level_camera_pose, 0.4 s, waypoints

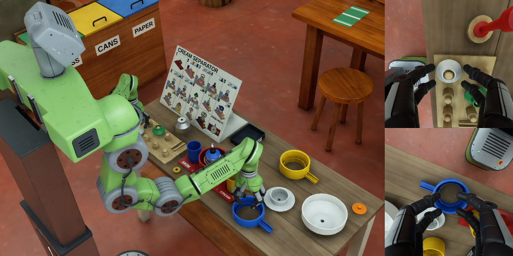R 107 1314 1028, 0 100 0, -91 0 42, 30, tips 19 -23 146, 18 23 147, -18 23 147, -18 -23 146. L -355 1392 1534, 0 100 -1, 74 1 67, 53, tips 19 35 146, 18 -34 147, -18 -34 146, -18 34 146. Base. Camera 2174, -5 68 74, 100 7 0
R527828507500600500409500542030t500500500i500500500m500500500r500500500 L411848634500600499574501567053t500500500i500500500m500500500r500500500 B500500500

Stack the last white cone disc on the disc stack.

Rm500499499 L411852634500600500574500567053
